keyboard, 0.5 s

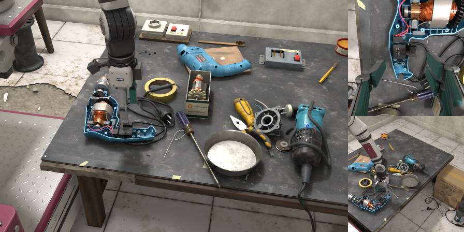R -120 688 832, 1 100 0, 6 0 100, 69. Camera 800, 0 65 76, 100 -1 0

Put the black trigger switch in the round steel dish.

> d3 f23 s1 e1
